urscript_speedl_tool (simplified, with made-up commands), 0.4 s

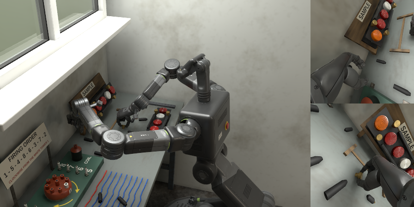R -168 1105 1611, -4 98 20, -99 -7 11, 10, tips 15 28 124, 16 62 125, 6 44 65, -10 41 58, -22 41 52. L -374 981 1397, 0 100 0, 53 0 -85, 35, tips 14 -22 124, 24 -72 126, 6 -72 125, -10 -40 66, -22 -39 59. Base. Camera 1132, 1 51 86, 100 -2 0

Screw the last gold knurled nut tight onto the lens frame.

right: speedl(in_tool([0.003, 0.000, -0.002, 0.03, -0.69, -0.10]), a=5)
right: rq_move(255)
right: set_thumb([0.000, 0.000, 0.000])
right: set_index([0.000, 0.000, 0.000])
right: set_middle([0.000, 0.000, 0.000])
right: set_ring([0.000, 0.000, 0.000])
right: set_little([0.000, 0.000, 0.000])
left: speedl(in_tool([0.000, 0.000, 0.000, 0.00, 0.00, 0.00]), a=5)
left: rq_move(161)
left: set_thumb([0.000, 0.000, 0.000])
left: set_index([0.000, 0.000, 0.000])
left: set_middle([0.000, 0.000, 0.000])
left: set_ring([0.000, 0.000, 0.000])
left: set_little([0.000, 0.000, 0.000])
set_base([0.000, 0.000, 0.000])
